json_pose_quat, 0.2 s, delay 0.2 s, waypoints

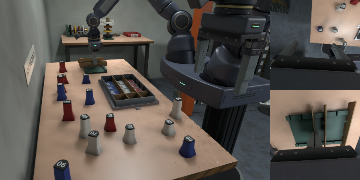R 461 -386 38, 0 0 -100, -1 -100 0, 2. L 341 399 229, 0 0 -100, 0 -100 0, 110. Base. Camera 644 700 364, -34 -85 -41, -93 35 5
{"right": {"position": [0.461, -0.386, 0.038], "rotation": [0.000, 1.000, -0.005, 0.000], "gripper": 0.002}, "left": {"position": [0.341, 0.399, 0.229], "rotation": [0.000, -1.000, 0.000, 0.001], "gripper": 0.110}, "base": [0.000, 0.000, 0.000]}

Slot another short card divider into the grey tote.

{"right": {"position": [0.455, -0.373, 0.058], "rotation": [0.001, 1.000, -0.004, -0.001], "gripper": 0.000}, "left": {"position": [0.341, 0.400, 0.229], "rotation": [0.000, -1.000, 0.000, 0.000]}}
